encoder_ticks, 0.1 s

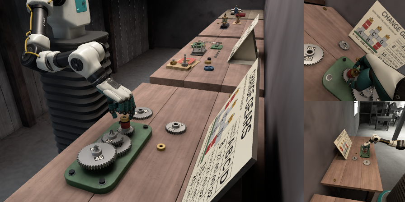R joints 20 40 84 47 -69 -12, 520 -465 951, -1 1 -100, 99 14 0, 24, tips 15 20 125, 16 75 126, 6 44 74, -10 40 66, -21 39 59. Torso joints 438. Base. Camera 889 -1098 1354, -34 83 -44, 93 37 -3
2270,2502,3007,2579,1263,1911,24,15,20,125,16,75,126,6,44,74,-10,40,66,-21,39,59,438,0,0,2048

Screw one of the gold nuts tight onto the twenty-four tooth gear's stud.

2277,2509,2989,2588,1268,1898,23,15,19,124,15,73,125,6,44,74,-10,41,65,-21,39,59,438,0,0,2048
